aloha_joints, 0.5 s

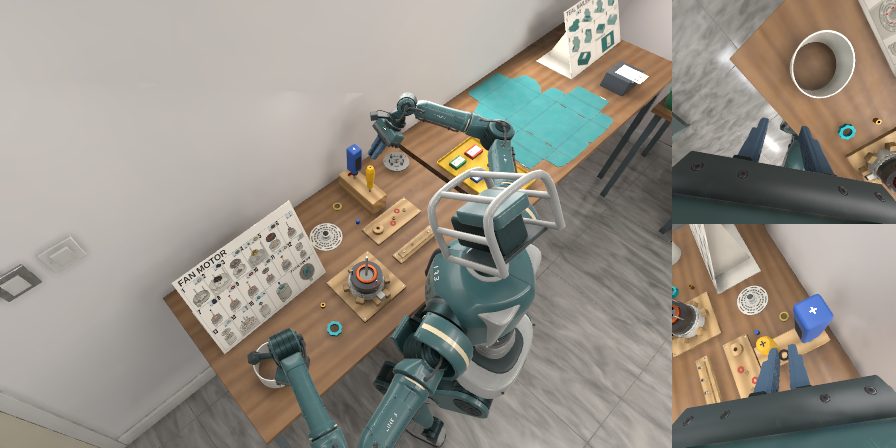R joints 93 66 -82 84 -67 74 -43, 540 -332 1001, 29 48 -83, 86 -50 1, 13. L joints 122 93 -109 122 -85 102 -128, 320 414 961, 0 0 -100, 39 -92 0, 43. Torso joints 336. Base. Camera -11 625 2147, 35 -46 -82, -83 -56 -4
[2.130, 1.627, -1.910, 2.122, -1.480, 1.775, -2.233, 0.39, 1.615, 1.156, -1.437, 1.468, -1.175, 1.295, -0.751, 0.12, 0.336, 0.000, 0.000, 0.000]

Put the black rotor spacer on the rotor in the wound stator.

[2.127, 1.629, -1.913, 2.124, -1.484, 1.770, -2.234, 0.39, 1.716, 1.158, -1.420, 1.939, -1.269, 1.229, -0.247, 0.00, 0.338, 0.000, 0.000, 0.000]
